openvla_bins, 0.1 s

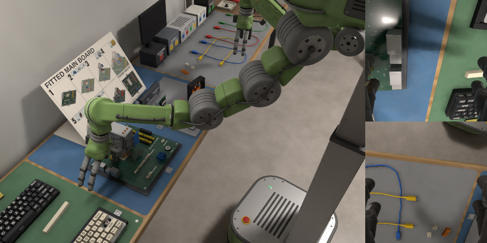R 276 -358 1485, 2 72 69, -32 66 -68, 126, tips 18 -74 147, 18 74 147, -18 74 147, -18 -74 147. L -283 166 1086, -18 78 60, -37 51 -78, 126, tips 19 74 146, 18 -74 147, -18 -74 146, -18 73 147. Base. Camera 930, -2 -72 -69

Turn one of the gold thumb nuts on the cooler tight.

129 128 128 128 128 128 255 128 128 128 128 128 128 128 128 128 128 128 128 121 125 131 128 128 128 255 128 128 128 128 128 128 128 128 128 128 128 128 128 128 128
